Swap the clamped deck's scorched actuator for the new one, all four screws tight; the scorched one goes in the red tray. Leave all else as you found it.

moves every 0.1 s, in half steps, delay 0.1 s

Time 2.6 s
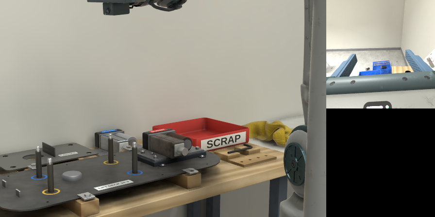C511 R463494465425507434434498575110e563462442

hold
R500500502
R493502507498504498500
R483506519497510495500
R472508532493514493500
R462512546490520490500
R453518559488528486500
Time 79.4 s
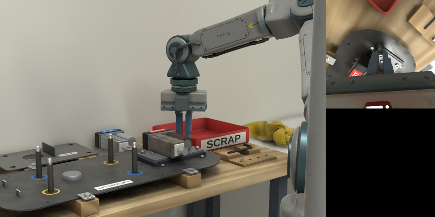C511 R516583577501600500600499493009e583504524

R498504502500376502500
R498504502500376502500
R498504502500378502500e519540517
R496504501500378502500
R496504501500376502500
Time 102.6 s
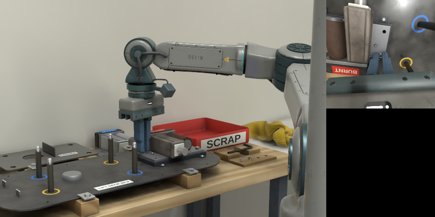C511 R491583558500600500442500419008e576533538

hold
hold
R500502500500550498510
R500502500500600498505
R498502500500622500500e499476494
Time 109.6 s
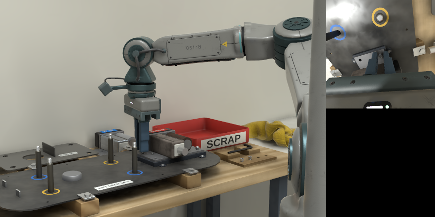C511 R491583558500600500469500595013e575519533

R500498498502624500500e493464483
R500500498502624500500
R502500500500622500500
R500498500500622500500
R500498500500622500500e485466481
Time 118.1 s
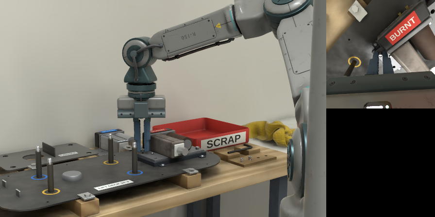C511 R491583558501600500599499511008e569503524

R500500500500378500500
R500502500500378500500
R500502500498376502500
R498502500498376502500e512544522
R498502500500378500500
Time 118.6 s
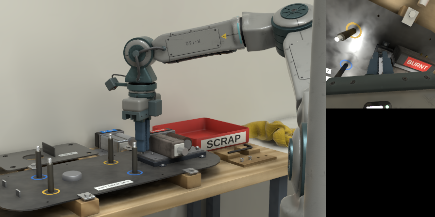C511 R491583558500600500533500594008e573512530

R498502500500378500500
R498502500498376502500e509540518
R498502500498376502500
R498502500500378502500
R498502500500378500500e504536513
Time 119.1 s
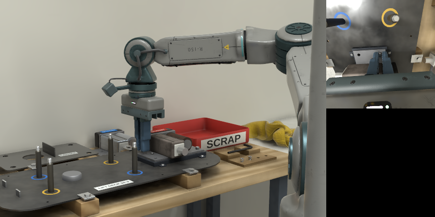C511 R491583558500600500429500571008e576522534

R498502500498376500500
R498502498498376500500
R498502498500376502500e503530509
R498500498500376502500
R500498498498378500500
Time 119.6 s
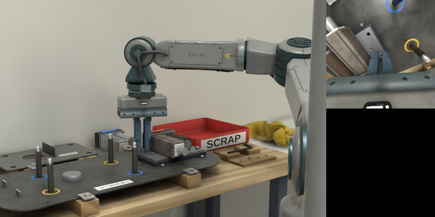C511 R491583558500600501406500467008e576530537

R500496500498386500500e497526508
R500496500500426500500
R500500500500472500500
hold
hold
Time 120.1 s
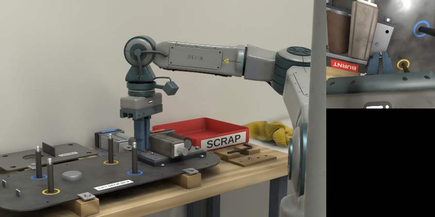C511 R491582558500600500446500416008e576535539

R500484500500514500500
R502464500500530500500
R510446504500554500500
R521438508500574500500
R538442513500590500500e528454480
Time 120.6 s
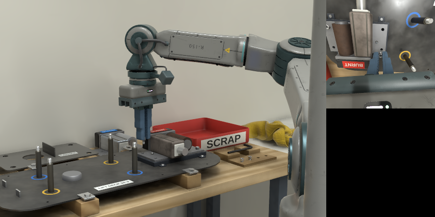C511 R492574559500600500424500435008e576530537

R556456518500598500500e542460479
R573476525500604500500e557466477
R584490529500608498500e566470473
R590498530500610498500e568474469
R592500530500612500500
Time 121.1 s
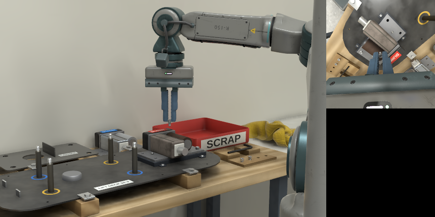C511 R510566564500600500402500522008e588519531

R592498530500612500500
R592498530500610500500
R592502530500610500500e549476464
R590504532500608500500e544480465
R588516529500604500500e540484468
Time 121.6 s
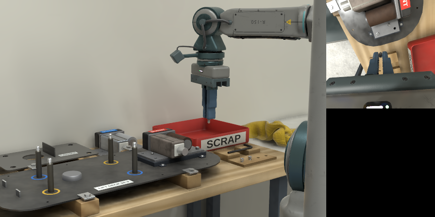C511 R534567572500600500467500594008e604512521

R584528529500596498500
R581546526500586500500
R577558525500578500500
R571568522500570500500
R561570521500560498500
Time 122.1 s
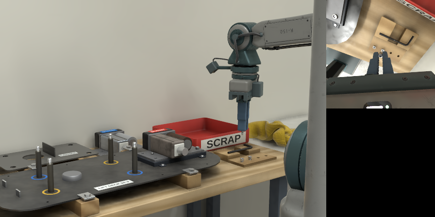C511 R556578580500600500546500589008e613510515

R546558514500544498500e520520499
R531538509500530500500
R517518505
R506504501500504500500
hold
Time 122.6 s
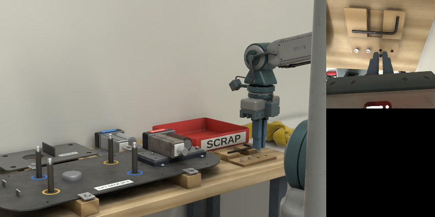C511 R565589583500600500570500571008e618514514

R498500500
hold
hold
R500504500
R500510500
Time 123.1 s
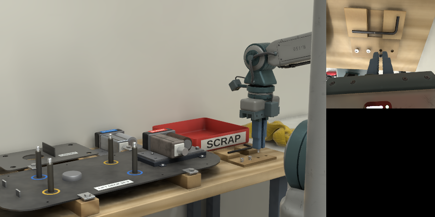C511 R565589583500600500571500571008e618514514

R500514500
R500516500
R500516500
R500516500
R498512500
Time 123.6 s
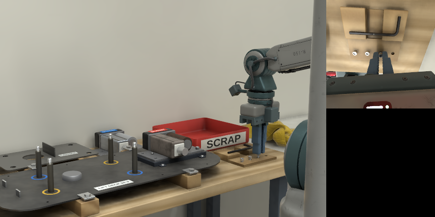C511 R565592583500600500571500571008e618515515

R498506500
R500502500
hold
hold
R500500500500500500510
R500500500500500498508
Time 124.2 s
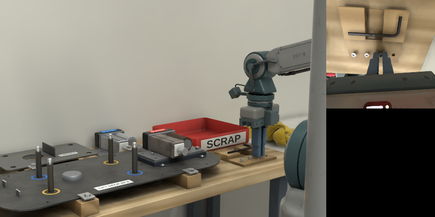C511 R565594583500600500571500571010e618516515

hold
hold
R500490500500510500500
R500474500500526500500
R496454497500552500500
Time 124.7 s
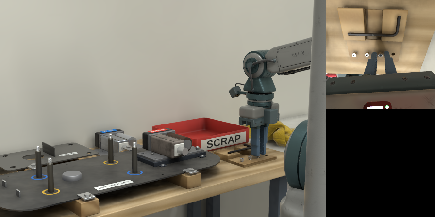C511 R565592583500600500574500567016e617515515

R492434497500578500500
R481430493500598500500e469444479
R464438486500608500500e461442481
R447458479500612500500e450442483
R429476474500614500500e439444488
